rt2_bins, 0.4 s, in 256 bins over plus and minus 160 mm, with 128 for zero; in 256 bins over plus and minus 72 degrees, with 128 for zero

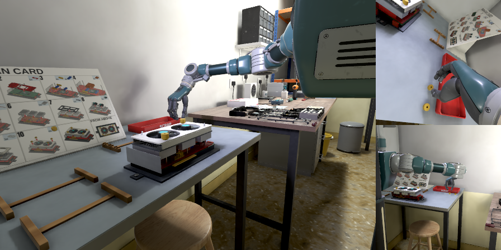R 570 -371 51, 0 1 -100, 35 94 1, 26, tips 15 26 125, 24 67 126, 6 68 125, -10 40 66, -21 39 59. Base. Camera 99 415 213, 47 -86 -22, -88 -47 -3

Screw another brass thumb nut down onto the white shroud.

0 128 127 124 127 128 128 184 128 128 128 128 128 128 128 128 128 128 128 128 128 128 128 128 128 128
